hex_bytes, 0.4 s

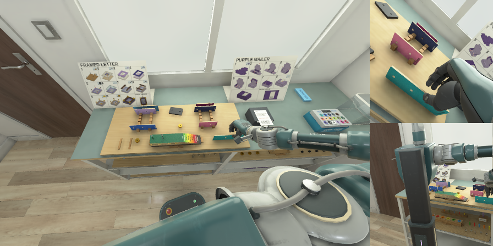R 261 594 333, -6 99 11, -20 -12 97, 14, tips 15 32 125, 21 61 125, 4 61 126, -13 61 121, -27 64 109. Base. Head -18 56. Camera 1467, 0 83 56, 100 0 0

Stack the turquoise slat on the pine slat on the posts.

7F47DF8CF8028057EFD91800800800800800800800800800800800800800800800800800800800800
